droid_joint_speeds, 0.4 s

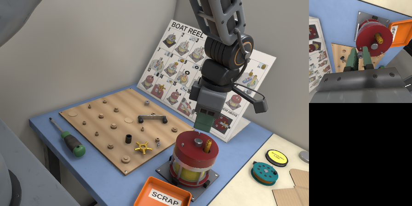R joints 13 37 101 0 42 -124, 520 -102 132, 0 0 -100, -93 -36 0, 16. Torso joints 519. Base. Camera 58 -277 455, 70 49 -52, 64 -75 15

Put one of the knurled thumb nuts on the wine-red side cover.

[0.00, 0.05, 0.00, 0.00, -0.05, -0.02, 0.90, 0.000, 0.000, 0.000, 0.000]
